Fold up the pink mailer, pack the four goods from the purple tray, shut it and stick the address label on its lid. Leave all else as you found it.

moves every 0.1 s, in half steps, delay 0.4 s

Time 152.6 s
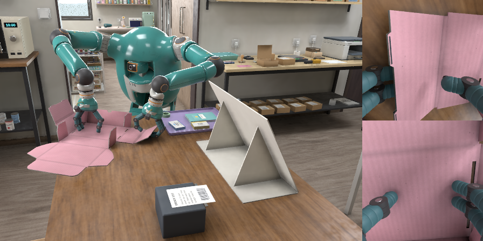C522 R399630541498600500404498528071t500458645i512546646m488546646e359539595 L464628530473596506407472525042t500530630i512471631m488471630e539564571

L445448510
L437456513
L431468514i500501499m500501500
L433478513
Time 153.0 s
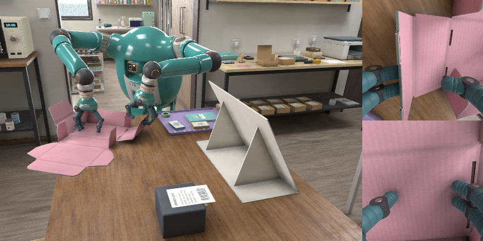C522 R399630541498600500404498528071t500458645i512546646m488546646e360539595 L456614532473596506407472525043t500530630i512470631m488470631e535558569

L458492507i500502499
L484500501
hold
Li500501500
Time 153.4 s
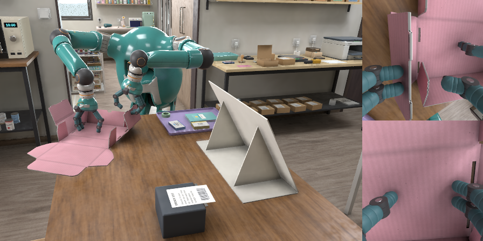C522 R399630541498600500404498528071t500458645i512546646m488546646e360539595 L442604536473596506407472525043t500530630i512470631m488470631e526554566

L504504495t500495500i500500501
L530498488499498498500
L557492481500498496500t500495500
L563482473500500493500t500497500
L550476462498500489500t500498500
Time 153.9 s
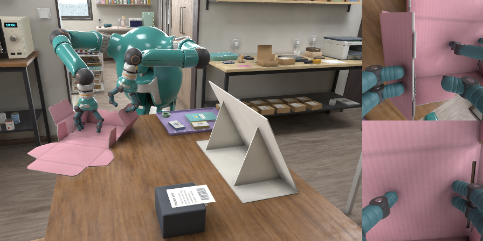C522 R399630541498600499404498528071t500458645i512546646m488546646e360539595 L439603537473596506407472525043t500530630i512471630m488471631e522553565

L510468447492498484500t500498500
L469472435488498481500
L442500430481498484500
L434532431474498488500t500499500
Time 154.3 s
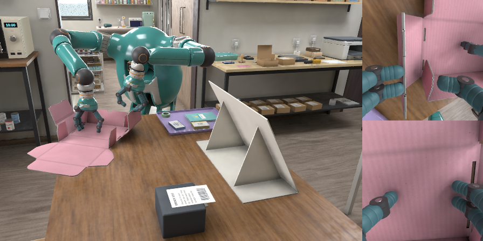C522 R399630541498600499404498528071t500458645i512546646m488546646e360539595 L449601534476597505406475524037t500525630i512471631m488471631e528551566

L431548434470498490500t500503500
L433552438470498493500t500498498i500505498m500505498
L449558452476500496500t500500499i500504500m500504500
L469562470486500497500t500498500i500505500m500505500
